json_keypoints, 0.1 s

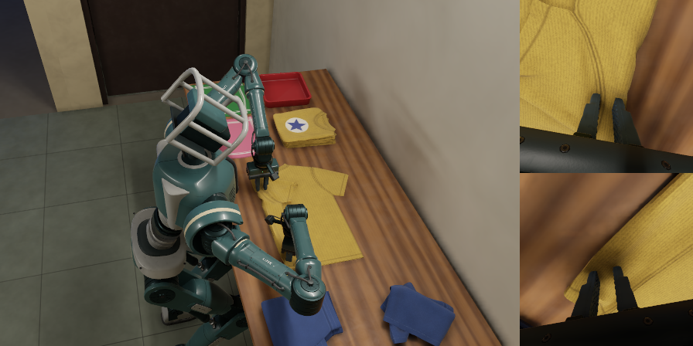R 303 -189 17, 1 -1 -100, 51 86 0, 20. L 291 133 16, 1 0 -100, -100 0 -1, 18. Base. Camera -114 -1090 1384, 22 67 -71, 96 -26 5
{"right": {"points": [302.0, -187.7, 136.5, 293.1, -206.0, 16.6, 313.3, -171.5, 16.4]}, "left": {"points": [290.2, 133.1, 136.4, 272.2, 133.0, 16.3, 310.6, 133.0, 16.6]}, "base": [0.0, 0.0, 0.000]}

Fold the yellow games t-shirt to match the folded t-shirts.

{"right": {"points": [291.8, -187.8, 134.5, 282.0, -206.4, 14.7, 302.2, -171.8, 14.3]}, "left": {"points": [282.1, 134.2, 134.4, 263.4, 134.3, 14.4, 301.8, 134.3, 14.5]}}
